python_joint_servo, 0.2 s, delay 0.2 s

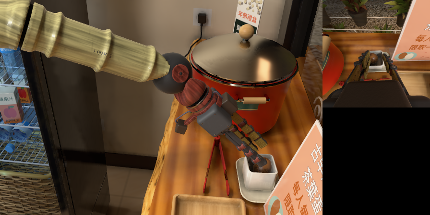R joints 69 78 16 22 -30 23 39, 342 -980 105, 6 -70 -71, -100 -9 1, 42. Torso joints 372. Camera -287 -849 649, 81 11 -57, 14 -99 0
arm.servo_j([1.211, 1.353, 0.275, 0.387, -0.520, 0.402, 0.676])
arm.gripper.move(0.042)
torso.move(0.372)

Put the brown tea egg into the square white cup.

arm.servo_j([1.188, 0.929, 0.669, 0.541, -0.749, 0.318, 0.936])
arm.gripper.move(0.080)
